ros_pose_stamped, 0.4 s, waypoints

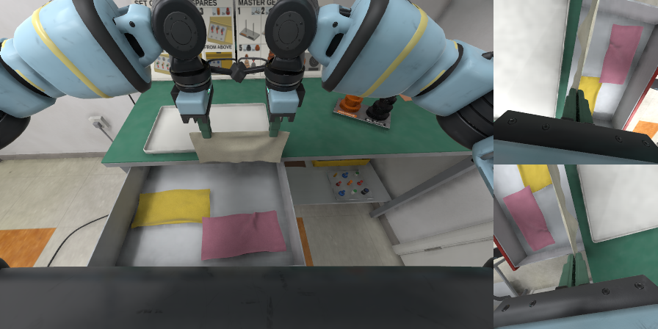R 513 -67 955, 1 0 -100, 100 1 1, 2. L 509 98 954, 0 0 -100, -100 0 0, 2. Base. Head 0 54. Camera 206 0 1239, 58 0 -81, 0 -100 0
right_pose: {position: {x: 0.5134, y: -0.0670, z: 0.9545}, orientation: {x: 0.704, y: 0.710, z: 0.002, w: 0.003}}
right_gripper: {position: 0.0024}
left_pose: {position: {x: 0.5088, y: 0.0984, z: 0.9544}, orientation: {x: -0.708, y: 0.706, z: 0.002, w: 0.001}}
left_gripper: {position: 0.0024}
base: {forward: 0.0000, left: 0.0000, turn_left: 0.000}
head: {pan: -0.001, tilt: 0.950}

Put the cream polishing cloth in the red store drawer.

right_pose: {position: {x: 0.4984, y: -0.0667, z: 0.8381}, orientation: {x: 0.703, y: 0.711, z: 0.001, w: 0.001}}
right_gripper: {position: 0.0055}
left_pose: {position: {x: 0.4926, y: 0.0984, z: 0.8372}, orientation: {x: -0.709, y: 0.706, z: 0.000, w: -0.004}}
left_gripper: {position: 0.0054}
base: {forward: 0.0002, left: 0.0000, turn_left: 0.000}
